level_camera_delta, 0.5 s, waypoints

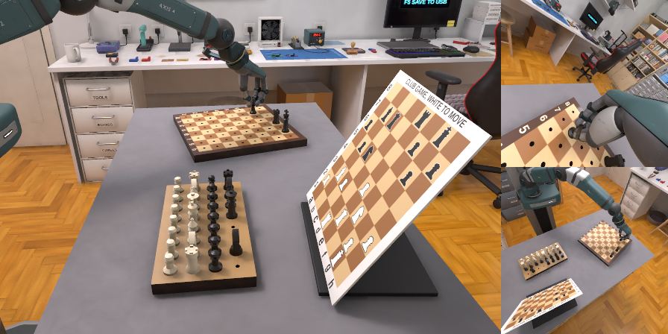R 6 369 1129, 0 100 0, 81 0 59, 4, tips 16 38 125, 24 57 125, 6 57 124. Camera 1274, 0 46 89, 100 0 0

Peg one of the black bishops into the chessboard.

R499500500500500500517t500491500i500508500m501510501
